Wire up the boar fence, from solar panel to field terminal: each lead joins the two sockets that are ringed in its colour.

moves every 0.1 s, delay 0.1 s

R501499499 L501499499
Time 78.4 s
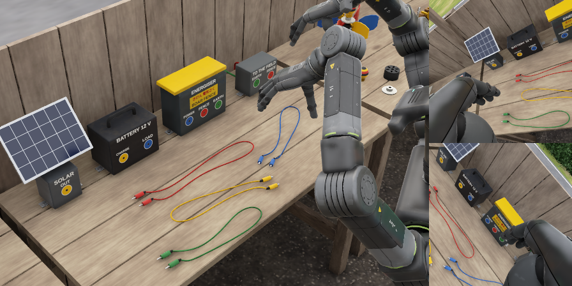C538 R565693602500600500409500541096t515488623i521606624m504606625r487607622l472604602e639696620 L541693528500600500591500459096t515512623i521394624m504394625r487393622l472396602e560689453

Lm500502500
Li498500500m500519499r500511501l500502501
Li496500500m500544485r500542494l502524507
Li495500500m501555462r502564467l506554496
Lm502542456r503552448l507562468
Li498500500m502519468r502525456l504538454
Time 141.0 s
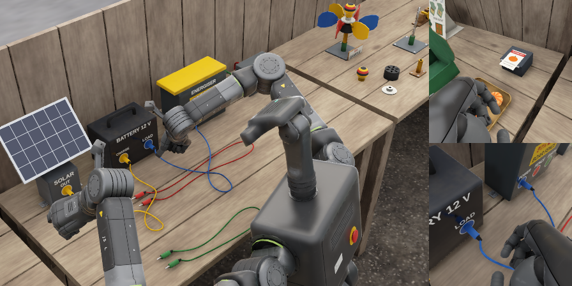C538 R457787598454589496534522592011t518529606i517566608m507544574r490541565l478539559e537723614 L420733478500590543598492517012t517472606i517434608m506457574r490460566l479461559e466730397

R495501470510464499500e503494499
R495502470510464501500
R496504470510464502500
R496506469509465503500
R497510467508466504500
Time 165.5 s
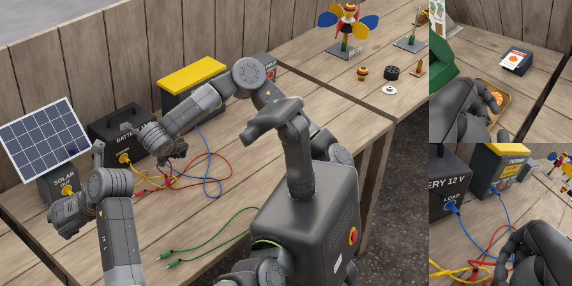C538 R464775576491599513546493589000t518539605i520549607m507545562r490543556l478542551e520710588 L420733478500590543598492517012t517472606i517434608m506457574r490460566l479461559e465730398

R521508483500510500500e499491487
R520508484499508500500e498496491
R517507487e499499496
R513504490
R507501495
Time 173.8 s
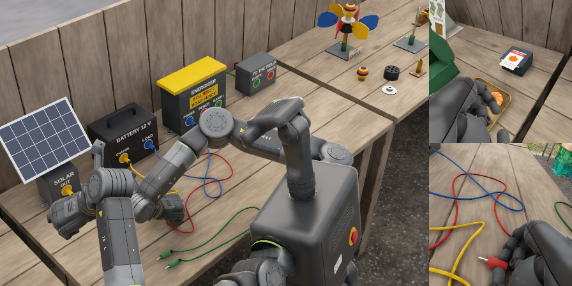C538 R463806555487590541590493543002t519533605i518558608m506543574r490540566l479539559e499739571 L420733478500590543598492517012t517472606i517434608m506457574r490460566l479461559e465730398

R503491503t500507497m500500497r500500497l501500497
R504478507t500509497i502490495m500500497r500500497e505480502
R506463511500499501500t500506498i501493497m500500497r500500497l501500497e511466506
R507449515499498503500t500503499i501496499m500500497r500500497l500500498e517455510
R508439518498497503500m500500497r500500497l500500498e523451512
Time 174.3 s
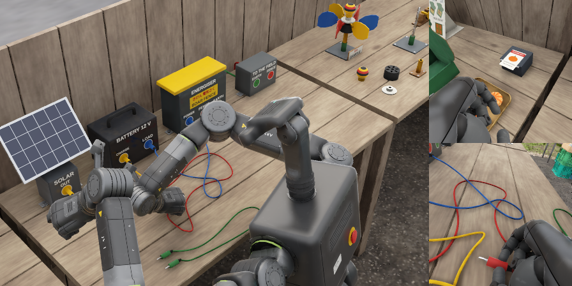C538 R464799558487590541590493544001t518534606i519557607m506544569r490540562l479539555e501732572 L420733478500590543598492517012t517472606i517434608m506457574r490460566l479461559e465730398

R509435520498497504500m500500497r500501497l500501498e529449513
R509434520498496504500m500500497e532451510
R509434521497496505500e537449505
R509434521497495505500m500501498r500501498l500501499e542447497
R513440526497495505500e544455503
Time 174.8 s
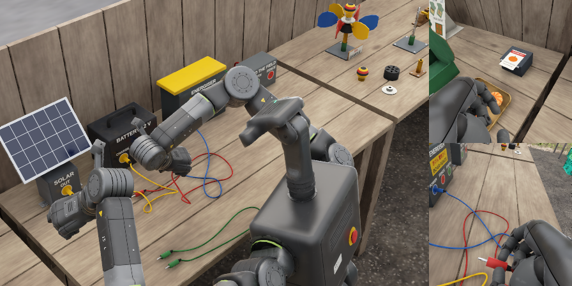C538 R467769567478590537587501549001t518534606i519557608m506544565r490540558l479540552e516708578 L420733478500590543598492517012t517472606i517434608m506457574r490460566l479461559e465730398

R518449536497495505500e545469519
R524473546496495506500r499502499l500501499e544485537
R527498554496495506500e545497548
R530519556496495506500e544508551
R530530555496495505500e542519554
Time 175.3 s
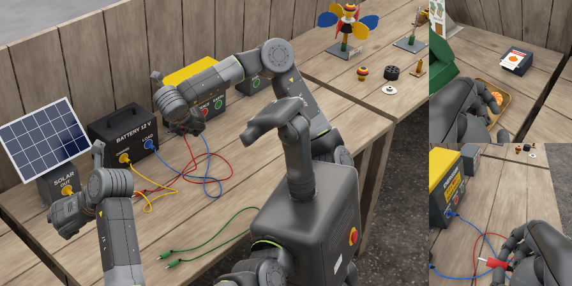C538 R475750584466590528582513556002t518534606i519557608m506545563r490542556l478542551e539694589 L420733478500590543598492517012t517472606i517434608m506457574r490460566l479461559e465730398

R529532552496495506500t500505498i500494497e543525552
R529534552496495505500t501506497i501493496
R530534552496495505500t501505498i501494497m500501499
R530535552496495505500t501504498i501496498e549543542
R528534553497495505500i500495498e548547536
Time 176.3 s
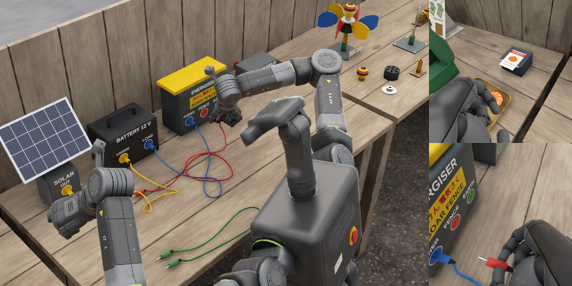C538 R499784636449586510568533566002t519534606i518557609m506546563r490543556l478542551e582729627 L421733478500590543598492517012t517472606i517434608m506457574r490460566l479461559e465730398

R495524537t501509496i502491495e499519505
R495514524501500501500t501509495i502490494e495512503
R497506513t501510495i502489494e498504501
Rt500509496i501491495
Rt500506497i501494497
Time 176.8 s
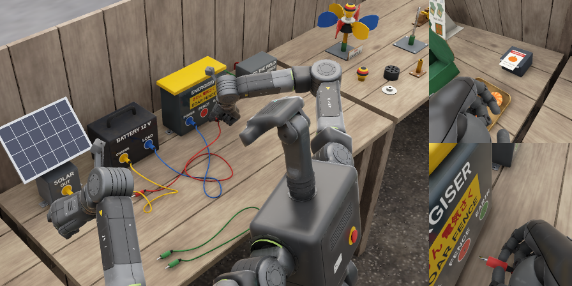C538 R498795653448585509567534566002t519535606i519556608m506546563r490543556l478542551e584738629 L420733478500590543598492517012t517472606i517434608m506457574r490460566l479461559e465730398

Rt500505498i500495498
Ri501495498
hold
hold
R500499499
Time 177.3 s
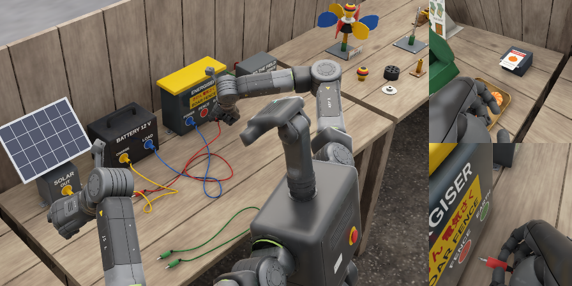C538 R498795653448585509567534566002t519534606i519557609m506546563r490543556l478542551e584738629 L420733478500590543598492517012t517472606i517434608m506457574r490460566l479461559e465730398

R499499498
hold
hold
hold
R499499504499502499500
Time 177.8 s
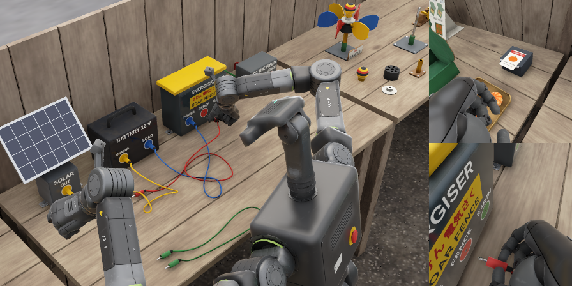C538 R498795652448585509567534566002t519534606i519557609m506546563r490543556l478542551e583738629 L420733478500590543598492517012t517472606i517434608m506457574r490460566l479461559e465730398

R496499508498504499500
R495499509499503499500
R495499507
R496499505
R496499504
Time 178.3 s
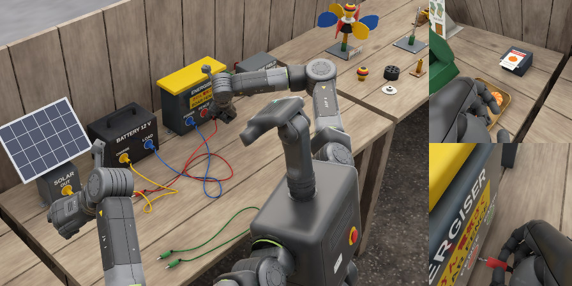C538 R496795656449586509570534563002t519534606i519557609m506546563r490543556l478542551e580737630 L420733478500590543598492517012t517472606i517434608m506457574r490460566l479461559e465730398

R496499504
R496498505
R497499503
hold
Rt501506497i501493496
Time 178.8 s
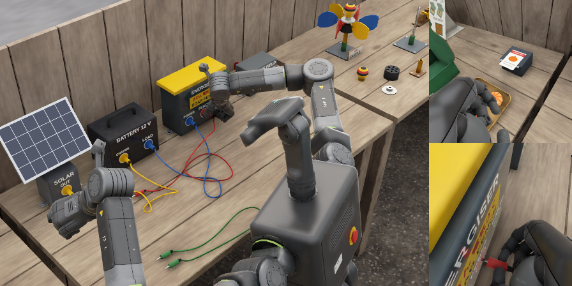C538 R494795658449586509570534563002t518534606i518557609m506546563r490543556l478542551e578737630 L420733478500590543598492517012t517472606i517434608m506457574r490460566l479461559e465730398

Rt502507497
Rt502508496i502491495
R499498501500501500500t503514493i503486492m500499501r500500501l500500501
R498498502499502499500t504522486i505479485m500499502
R496497503498503498500t504526482i506476481m500499501
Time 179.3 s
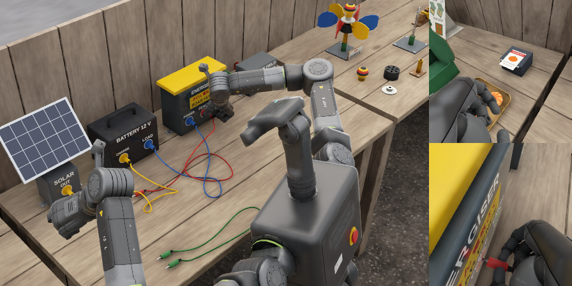C538 R494795658449586510570534563001t518535606i519556608m506545563r490543556l478542551e577737629 L420733478500590543598492517012t517472606i517434608m506457574r490460566l479461559e465730398

R495498504498503498500i506476481r500500499
R496498504499503499500t504526482m500500499l501500499
R496498504499503500500
R495498505m500501499r500501499
R494499506500502500500
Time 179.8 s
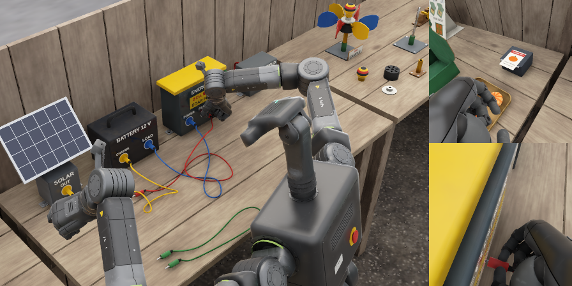C538 R492795658452587510574534558000t517536606i518557609m506545563r490542556l478542551e573736629 L421733478500590543598492517012t517472606i517434608m506457574r490460566l479461559e465730398

R493499507500502499500
R492499507500502499500
R493499506500500500500
R495499505501497502500t505525483i506474480
R496499504501496502500
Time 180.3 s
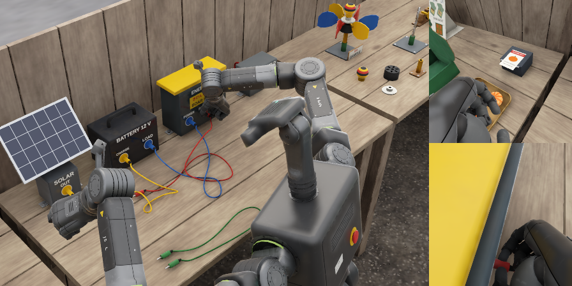C538 R491795659453588510575533557000t515536606i518557609m506545563r490543556l478542551e571735629 L421733478500590543598492517012t517472606i517434608m506457574r490460566l479461559e465730398

R499499503501496501500
R501499500
R503499499501498501500
R503499498
hold
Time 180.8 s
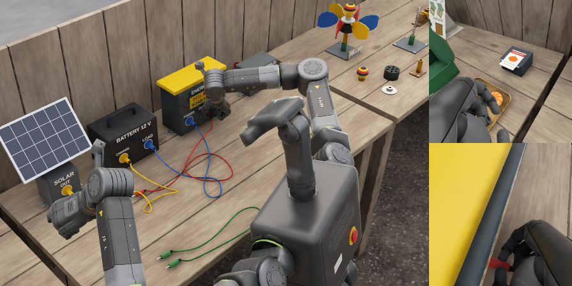C538 R491795660451587510572534561000t516536606i519557609m506545563r490543556l478542551e573736629 L420733478500590543598492517012t517472606i517434608m506457574r490460566l479461559e465730398

R502499498t504522485i505477483
Rt503518489i504481487m500500498r500501498l499501499
Rt502514492i503485490
Rt502512494i503488493m500500499r500500499l500500499 L502500501t500497500i500503500
Rt501504498i501495498m500500501r500500501l501499501 L505505510500502500500t500497499i500503499
R502498499t500500499i500501500r500499501 L509513522500505501500t501490496i502510495m500499498r500499498l500500498
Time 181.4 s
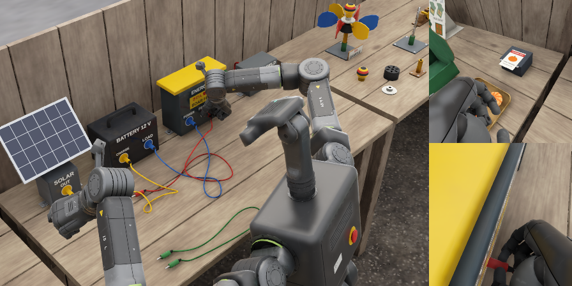C538 R492795659451587509571534561001t517535606i518556609m506545561r490544554l477542550e574736629 L421734479500590543598492517010t517471606i517435608m506457574r490460566l479461559e465730398

Rt500499500 L514523537500510501500t500499500i500502500m500499501r500499500l500500501
R501499499t500499500i500502500 L518530549500515502500t501494498i501507498m500500499r500500499l500500499
Rt500498500i500502500 L520533555500520502500t500504502i499497502m500500502r500500501l500500501e487497516
R502498499t500495500i500507499m500499502r500500502l501500501 L520532555500523503500e486497518
R505493498t500492500i499508499m500498507r500499504l500499501 L519532553501524503500i499496502e485499520
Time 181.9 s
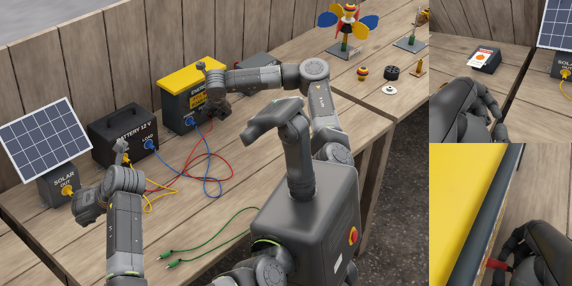C538 R492795659451587509572534561005t517533606i518559609m506545562r490543555l478542551e575736629 L428746499508591541600494494003t518466605i518440606m506457573r490460565l479461559e461729403

R510488495500499500500t500494500i499505499m500498507r500498507l501498505 L520532553502525503500t500501501e483501523
R520482487501496499500t500499500m500499507r500499505l500499503 L519532552502526503500e482503525
R528478478502492498500t501502500m500500506r500500502l501499506 L519532553502527503500e481502531
R523480470505483497500r500500502 L519532553502527503500
R512486466507476495500l500499504 L519531552503526503500
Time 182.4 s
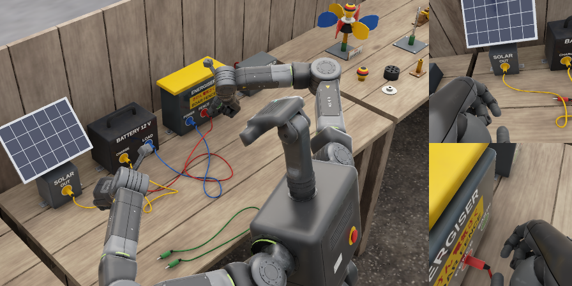C538 R500788653452587508567532567012t517528607i517566608m506543572r490541562l479540557e583736629 L438763525520591537588499453007t518468606i518438608m506456574r490459566l479461559e453729415

R501491466509471494500t500501500e514497498 L519532553503526503500
R495493468510469495500r500500502l500500501 L518533554503525503500
R492494470510469496500 L519536552503523503500
R492495471511469497500m500500501 L520540550503520502500e485518548
R491494471511470499500r500499501 L520543542503516501500e489519543
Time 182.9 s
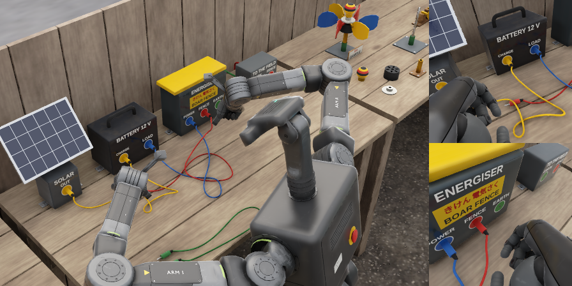C538 R500784638458591499529514595011t518529607i517566608m506543574r490541565l479539559e590736628 L448779551531591529561505421007t518468606i518437608m506456574r490459566l479461559e443735435

R490495470511470500500 L519543533502512501500
R488494468511470501500 L515534520
R487495466510471502500 L509523511
R489495469507478502500 L503510503
R492496476504487502500 L501503500
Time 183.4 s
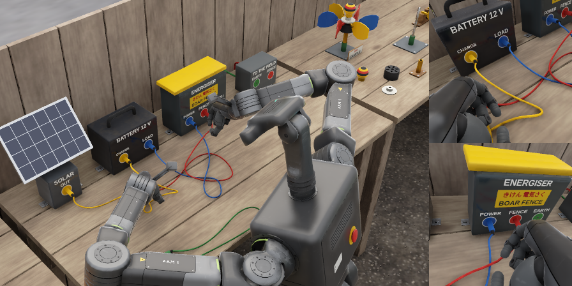C538 R494782625459591495483497599011t518529607i517566608m506543574r490540566l479539559e593738628 L456795563534590526550506414007t518468606i518437608m506456574r490459566l479461559e440743451

R495497486
hold
hold
R501499499500500500500
hold
hold
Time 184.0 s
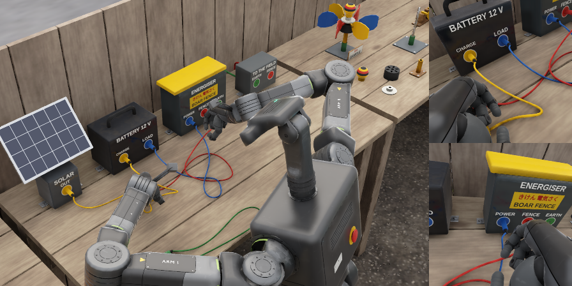C538 R492782618458590494472494596011t518529607i517566608m506543574r490540566l479539559e592738628 L456797563534590527550507414007t518468606i518437608m506456574r490459566l479461559e440744451

R500498499
L500498498
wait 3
L502502502500504500500
L504505506500507500500
L506509511500509500500
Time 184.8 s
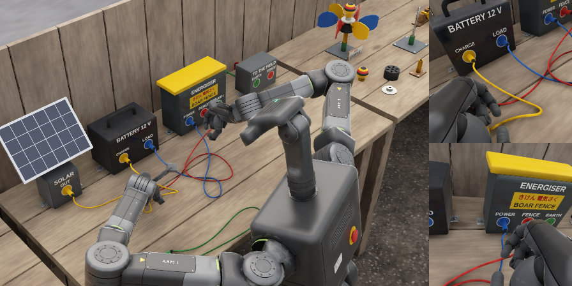C538 R492782618458590494472494596011t518529607i517566608m506543574r490540566l479539559e592737628 L456797563534590525548507412007t518468606i518437608m506456574r490459566l479461559e440744451

L506511512500508501500
L506513508501506500500
L503512503
L501509500e500503503
L500506499
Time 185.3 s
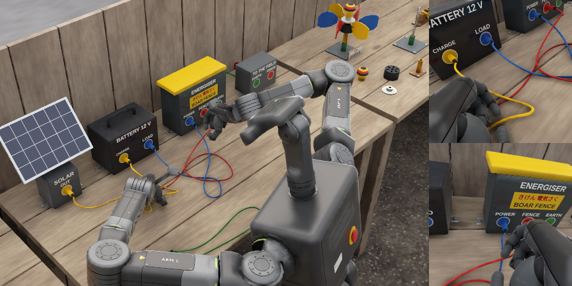C538 R492782618458590494472494596011t518529607i517566608m506543574r490540566l479539559e592737628 L458803568537590522539507408007t518468606i518437608m506456574r490459566l479461559e439748457

hold
hold
hold
L501498499t500497500i501503500
Lt500495500i501505500
hold
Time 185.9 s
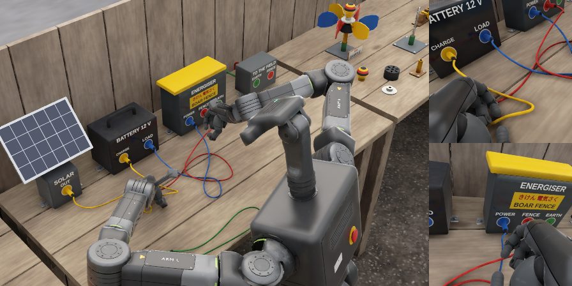C538 R492782618458590494472494596011t518529607i517566608m506543574r490540566l479539559e592737628 L458804568537590523539507408005t518467606i518439608m506456574r490459566l479461559e440748457

Li500505500
Li500505500
L501499499t500499500i501505500
Lt500498500i501505500
L500498499t500497500i501505499
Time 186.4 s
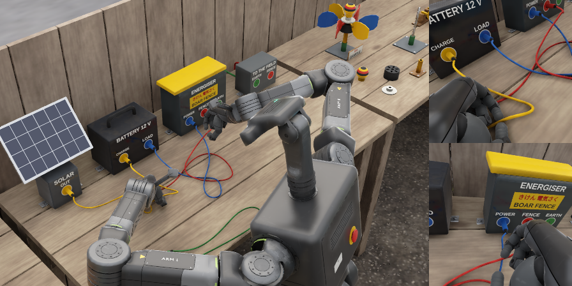C538 R492782618458590494472494596011t518529607i517566608m506543574r490540566l479539559e592737628 L459804568537590523539507408000t518463607i519446608m506457574r490459566l479461559e440748457

L499494498t499496499i500505498
L498487498t499495499i500506497
L498474498500499501500t499498498i500503498
L497462498500498501500t500494496i501507495m500500498r500500498l500500498
L495451497500495500500t501489493i503511492m500500497r500500497l501500497e503475494
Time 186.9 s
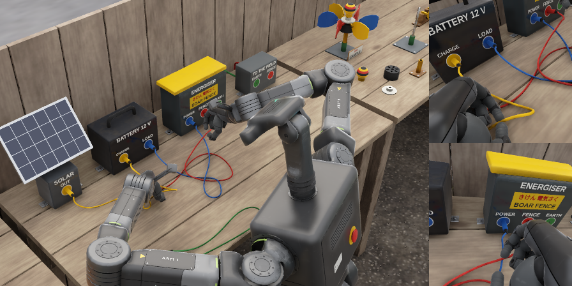C538 R492782618458591494472494596011t518529607i517566608m506543574r490540566l479539559e592737628 L458798568536591523540507408000t518463607i519447609m506457574r490459566l479461559e440746457

Re500498499 L491445496500492500500t501488493i503512492m500500497e506469494
L485445494500490500500m500500497r500500497l501499497
L478448490500488500500m500500497r500500497
L468457485500487499500m500500497l500500498
L460464482500486500500m500500497r500500497l500500498
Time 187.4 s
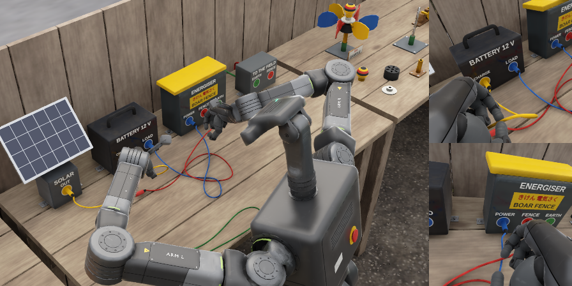C538 R492782618458590494472494596011t518529607i517566608m506543574r490540566l479539559e592737628 L450773565532591528553507416000t518462606i519447608m506456570r490459561l479460555e442733452

L454472479500487500500m500500497l500500498e503492483
L452478478500488500500m500500497r500499497l500499498e503493484
L451481478500489500500m500500497l500499498
L455482479500491501500m500500497
L466487483m500499498r499499498l500499499
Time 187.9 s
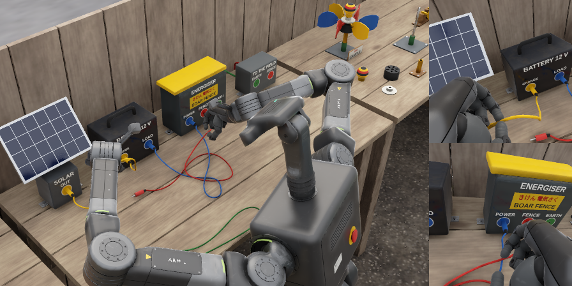C538 R492781618458590494472494596011t518529607i517566608m506543574r490540566l479539559e592737628 L427761556526590534569507428000t518462606i519447608m506456565r491459557l479459552e444729445

L478492489500498500500m500499498l500499499
L490496495r499499499
Lr500499499
hold
hold
hold
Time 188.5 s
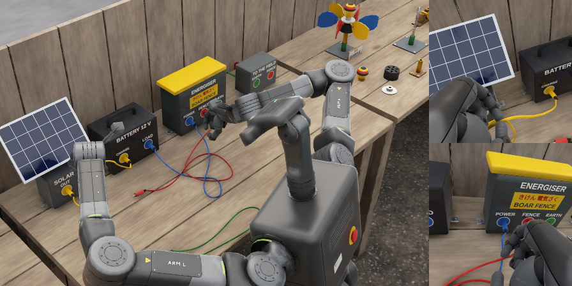C538 R492782618458590494472494596011t518529607i517566608m506543574r490540566l479539559e592737628 L419759553525590535572507430000t518462606i519447608m506455563r490457556l478458551e443730443

R491500489500499500500
R480502477500497500500
R466505462500493500500e451477498
R457506452500489500500e442476495 L499499498
R452507446501486501500e436479491
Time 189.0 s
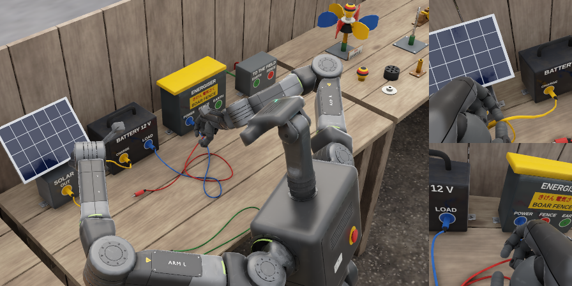C538 R483783609458591491467494594011t518529607i517566608m506543574r490540566l479539559e582732628 L419759553525591535572507430000t518462606i519447608m506455563r490457556l478458551e443730443

R451508445501485501500e434487487
R452511447500485501500e437493484
R452515450500486500500e439500482
R455521455500489501500e442506480
R459526462500492501500e447512480 Le499501501
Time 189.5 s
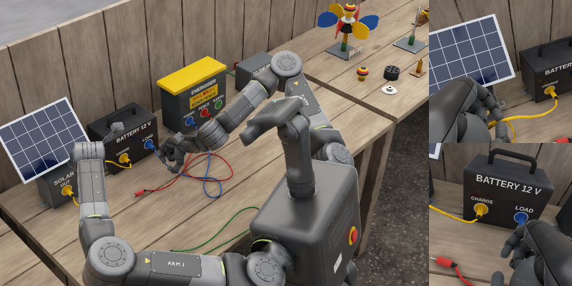C538 R459789583462591482445493583011t518529607i517566608m506543574r490540566l479539559e551726622 L419759552525590535572507430000t518462606i519447608m506455563r490457556l478458551e443730443

R470523475
R482516486
R493507494
hold
hold
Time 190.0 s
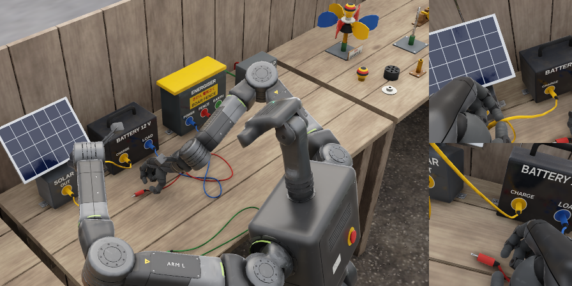C538 R447798574462590480441493580011t518529607i517566608m506543574r490540566l479539559e534731615 L419758552525590535572507430000t518462606i519447608m506455563r490457556l478458551e443730443

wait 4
R501499501
hold
hold
hold
R496502500
R491505499
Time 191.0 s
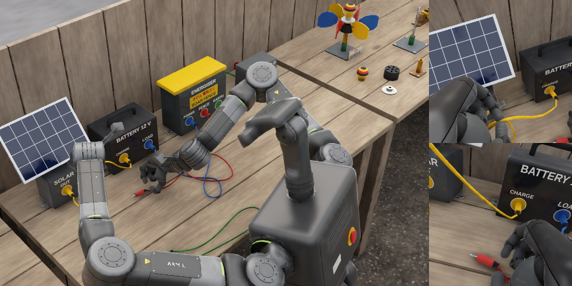C538 R447798574462590480441493581011t518529607i517566608m506543574r490540566l479539559e534731615 L419759552525590535572507430000t518462606i519447608m506455563r490457556l478458551e443730443

R485509499500500499500
R484512499
R489514500
R496514500
R501511500
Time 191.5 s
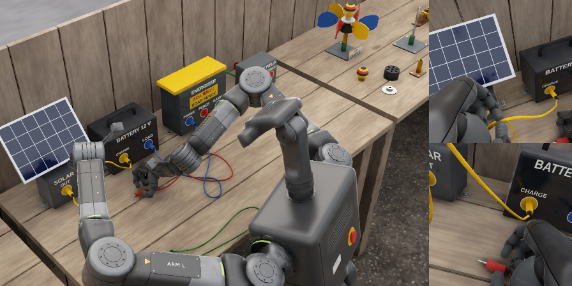C538 R441803574463591480441493581011t518529607i517566608m506543574r490540566l479539559e529734613 L419759552525590535572507430000t518462606i519447608m506455563r490457556l478458551e443730443

R502507499
hold
R501504500
hold
Rt498498502
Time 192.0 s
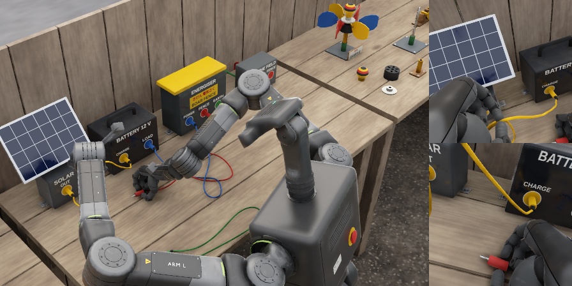C538 R441806574462590480441493581009t518530605i517566608m506543574r490540566l479539559e528736613 L419758552525590535572507430000t518462606i519447608m506455563r490457556l478458551e443730443

hold
R501503500t499503502i501494500
R501502500
R501501500
Rt499502501i500494500
Rt499502501i500494500
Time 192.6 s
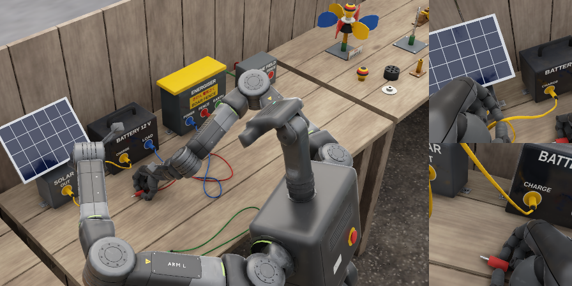C538 R441806574462591480441493580005t518532606i518560608m506543574r490540566l479539559e528736613 L419759552525590535572507430000t518462606i519447608m506455563r490457556l478458551e443730443

Rt499502500
Rt499500499i500498498
Rt500504498i501495496m500500498r500500498l500500498
R503498502t500508496i502492494m500500497r500500497
R505492504t500509496i502491495m500500497l501500497
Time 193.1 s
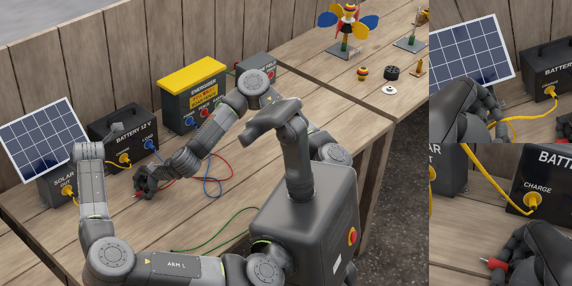C538 R441806574462591480441493581002t518533606i518557608m506543574r490540566l479539559e528736613 L419759552525590535572507430000t518462606i519447608m506455563r490457556l478458551e443730443

R509480509499501500500t500508497m500500497r500500497
R514466515499503500500t500504499i501494498m500500497r500500497l501501498e522479508
R519454521499505500500t500503499i500495499m500500497l501501498e529473510
R523446525499507499500i500495498m500500497r500500497l500500498e534472509
R525446527498509498500m500500497l500500498e536475509
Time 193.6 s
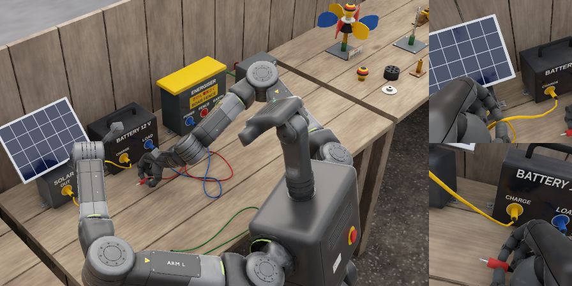C538 R445794579462590481444494583001t518534606i519556608m506543569r490540561l479540555e536729616 L419758552525590535571507430000t518462606i519447608m506455563r490457556l478458551e444729442

R524443528497511498500t500504498m500500497r500501497l500500498e536475506
R524442527497512498500t501505497i502493496m500500497l500501498
R525442527497512498500t501506497l500501498
R527445528497513498500t501507496i502492495m500501498r499501499
R530451533496514498500t501508496i501491495r499501499l500501499
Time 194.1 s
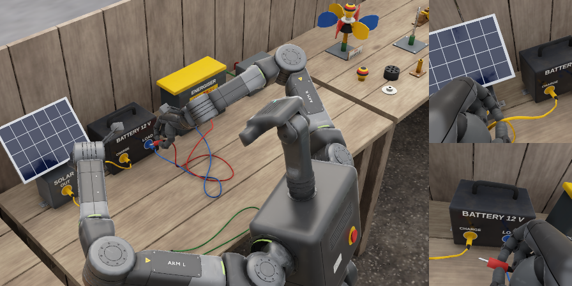C538 R457768593461591483460499591001t518534606i519556608m507543564r491541557l479541552e554718619 L419758552525590535572507430000t518462606i519447608m506455563r490457556l478458551e444730443

R536463538496515498500t501509495i501490494m500501499 L502502499
R541478543496515499500m500501499r500501499e539504509 L504508498
R544494545496515499500t501508496i501491495e541510510 L508517497
R545506546495516499500t501507497i501492496r500501499 L510526495
R544513545495516499500t501504498i500495498 L513533494
